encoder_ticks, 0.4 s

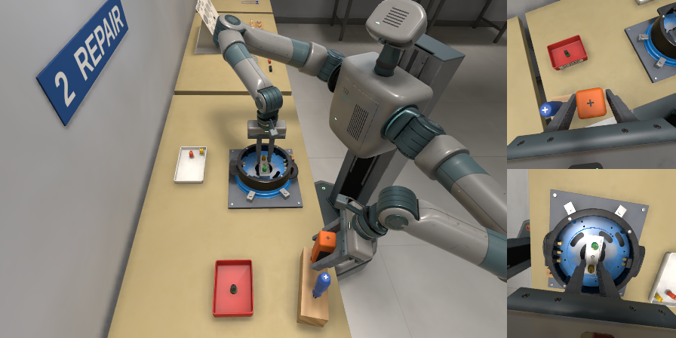R joints 110 22 -104 123 -77 76 28, 452 -40 87, 0 -1 -100, 93 -36 0, 28. L joints 113 82 -98 128 -84 76 -167, 498 385 151, 35 -23 -91, -56 -83 0, 70. Torso joints 575. Base. Camera 809 615 839, -29 -61 -74, -92 40 3
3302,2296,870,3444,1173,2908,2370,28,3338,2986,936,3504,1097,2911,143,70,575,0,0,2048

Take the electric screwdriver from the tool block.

3302,2296,871,3444,1174,2908,2370,0,3335,2986,936,3503,1096,2909,143,15,575,0,0,2048
